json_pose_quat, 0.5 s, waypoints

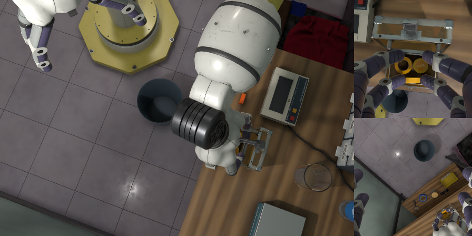R 549 -158 333, 0 0 -100, -5 100 0, 202, tips 29 -117 235, 29 116 235, -29 116 235, -29 -116 235. L 910 80 50, 19 33 -93, 75 -65 -8, 36, tips 29 31 234, 29 -30 235, -29 -29 234, -29 30 234. Camera 918 -110 959, -16 7 -98, 43 90 0
{"right": {"position": [0.549, -0.158, 0.333], "rotation": [0.000, -0.023, 1.000, 0.000], "gripper": 0.202, "thumb": [0.029, -0.117, 0.235], "index": [0.029, 0.116, 0.235], "middle": [-0.029, 0.116, 0.235], "ring": [-0.029, -0.116, 0.235]}, "left": {"position": [0.910, 0.080, 0.050], "rotation": [0.113, -0.895, -0.402, -0.157], "gripper": 0.036, "thumb": [0.029, 0.031, 0.234], "index": [0.029, -0.030, 0.235], "middle": [-0.029, -0.029, 0.234], "ring": [-0.029, 0.030, 0.234]}}

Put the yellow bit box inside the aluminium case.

{"left": {"position": [0.910, 0.080, 0.071], "rotation": [0.110, -0.895, -0.402, -0.159], "gripper": 0.038, "thumb": [0.029, 0.032, 0.234], "index": [0.029, -0.032, 0.235], "middle": [-0.029, -0.033, 0.235], "ring": [-0.029, 0.033, 0.235]}}
